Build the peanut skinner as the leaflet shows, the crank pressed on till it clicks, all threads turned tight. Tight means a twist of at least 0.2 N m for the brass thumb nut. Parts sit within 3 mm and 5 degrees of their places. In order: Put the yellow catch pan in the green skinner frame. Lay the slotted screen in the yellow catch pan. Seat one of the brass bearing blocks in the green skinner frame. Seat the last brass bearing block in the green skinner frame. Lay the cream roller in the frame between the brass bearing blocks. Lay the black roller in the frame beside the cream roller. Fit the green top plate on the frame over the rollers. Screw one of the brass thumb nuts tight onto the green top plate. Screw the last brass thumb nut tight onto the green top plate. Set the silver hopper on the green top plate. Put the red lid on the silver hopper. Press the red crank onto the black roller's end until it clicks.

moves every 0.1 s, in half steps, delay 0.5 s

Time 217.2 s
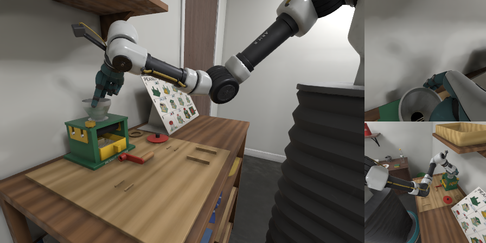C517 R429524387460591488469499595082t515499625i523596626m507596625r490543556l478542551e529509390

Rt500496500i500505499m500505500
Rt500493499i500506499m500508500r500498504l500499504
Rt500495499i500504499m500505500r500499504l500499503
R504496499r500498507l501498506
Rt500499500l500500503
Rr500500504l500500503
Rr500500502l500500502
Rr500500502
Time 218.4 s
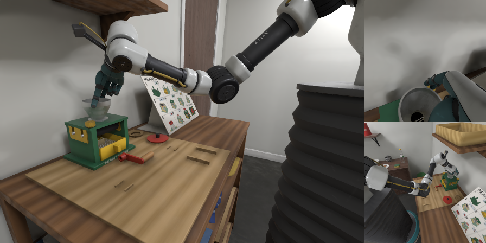C517 R429524387460591488469499595096t515490624i524604625m507604625r490541564l478540557e529510390

R509474502l500499501
R511468501
R511468501
R508472500
R506478499
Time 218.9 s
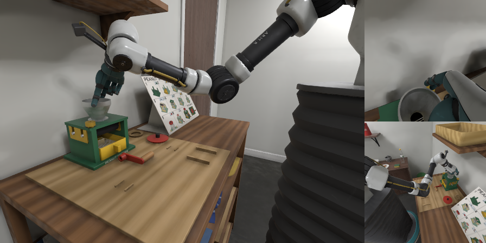C517 R429523387460591488469499595096t515490624i524604625m507604625r490541566l479540559e529509390

R504486499
hold
hold
R514498505500502500500t500508501i500494501m500494500
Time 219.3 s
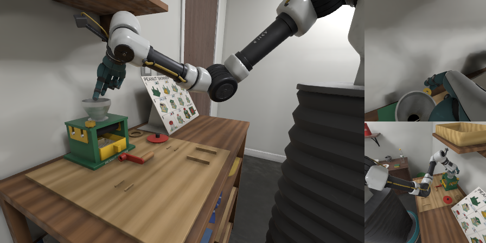C517 R431518388460591488469499595096t515490624i524604625m507604625r490540566l478539560e528508392

R526500512500506500500t500514501i500486501m500488500
R546506526500512500500t500513500m500488500
R561510536500518500500t500510499i500491499m500488500
R577520545500522498500t500511500i500491499m500488500
R586530549500524498500t500515500i500490500m500488500
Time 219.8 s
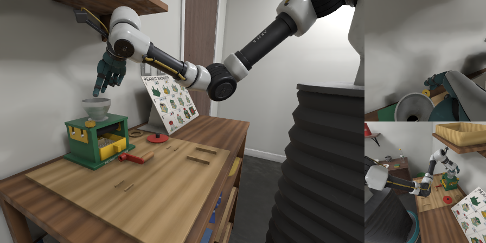C517 R431516388460591488469499595096t515490624i524604625m507604625r490540566l478539560e528508392

R589542550500526498500t500514500i500488500m500488500
R587550550500528498500t500510500i500488500m500489500
R582558548499528496500t500502500i500498500m500498500r500500499
R577564545501528496500t500501500i500496500m500496500
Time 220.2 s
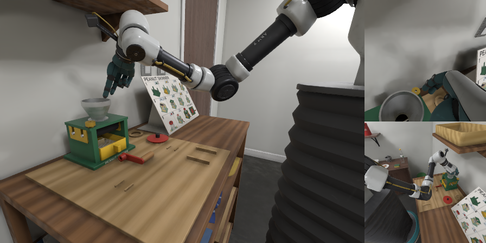C517 R438518393460591491477499597070t515505624i523589626m506591625r490540566l478539560e532509400

R572568542501528496500i500498500
R567572537499526496500t500507499i500494499m500495499r500500498l501501498
R560568533500524498500t500502500i500499500m500499500r500499500l501500500
R548560527500520498500t500507499i500497499m500497499r500500499l500500499
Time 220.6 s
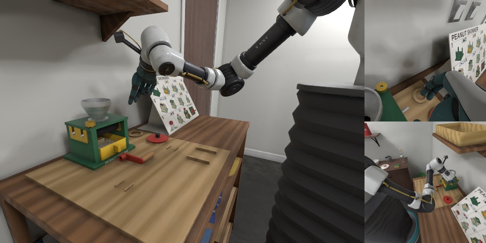C517 R456527403459591498495500600040t515520624i523575625m506575625r490540566l478539560e543507418

R535544518500514498500t500498500i500501500m500501500r500500501l500500501
R521528511500510498500
R509512504
R504504499
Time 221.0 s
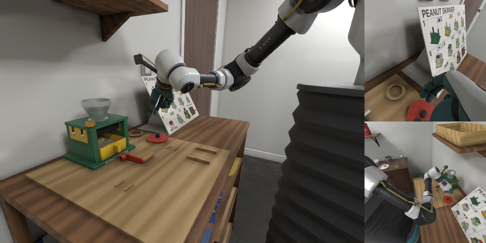C517 R469539411461592505512500599036t515521624i523572625m506572625r490540566l478539560e553504428

hold
hold
hold
hold
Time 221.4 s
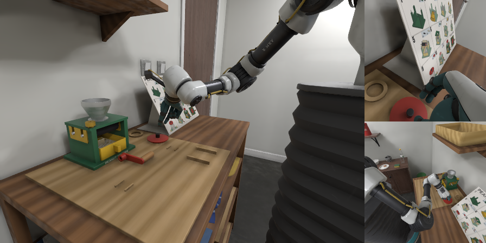C517 R478551417463592509525500597032t515524624i523571625m506571625r490540565l479539559e558505429

hold
R497498497
hold
hold
R499496496
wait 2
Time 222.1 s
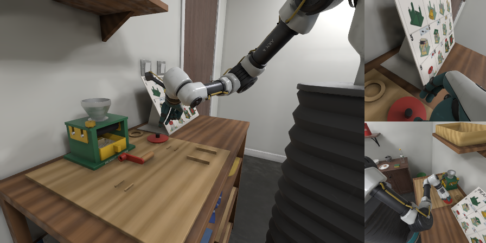C517 R479552417463593509525500597034t515523624i523571625m506572625r490540566l479539559e559506429

R496510499
R490524500
R484538500
R482544500
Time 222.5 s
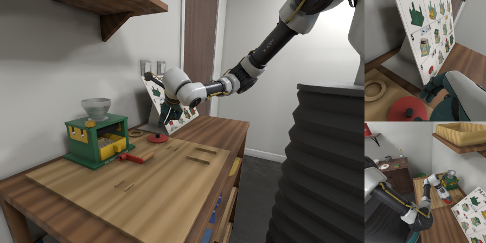C517 R478552417463593509525500597034t515523624i523571625m506572625r490540566l479539559e559506429

R484542500
R488532501
R492520500
R496510499
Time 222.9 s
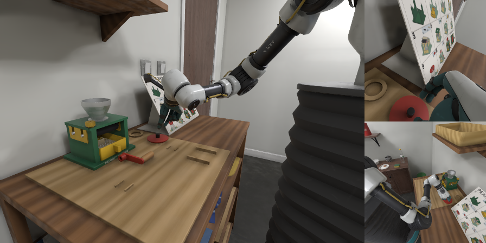C517 R477554417464593509525500597034t515523624i523571625m506572625r490540566l479539559e559508426

R498504499
hold
Rm500500501
hold
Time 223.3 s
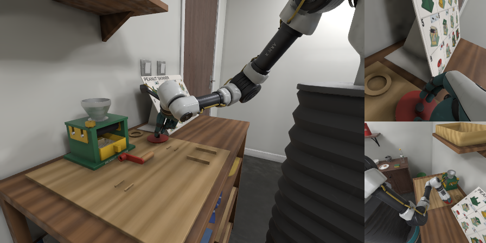C517 R474563418464593509525500597034t515523624i523571625m506572625r490540566l479539559e559514419

R501498498500500500500
hold
R500500498m500501501
Rt500504500i500496500m500496500
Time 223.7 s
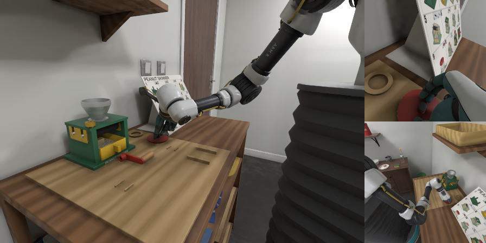C517 R473564418463593510525500597033t515523624i523571625m506571624r490540566l479539559e559515418

hold
Rm500496500
Rt500503500i500496500m500496500
Rt500503500m500496500
Ri500497500
Rt500503500i500496500m500496500
Rt500498500
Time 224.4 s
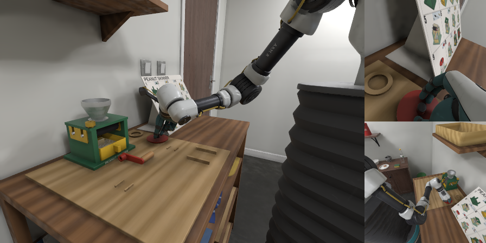C517 R473564418464593510525500597028t515525624i523568625m507568625r490540566l479539559e559515418

Ri500496500m499496500
Ri500496500m499496501
Ri500496500
Ri500496500m500496500
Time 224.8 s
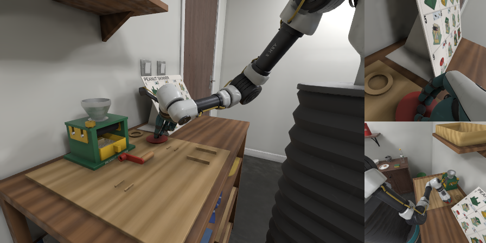C517 R473564418463593510525500597022t515528624i523564625m507565625r490540566l479539559e559515418

Ri500496500m500496500
Ri500496500m500496500
Ri500496500m500496500
Ri500495500m500496501
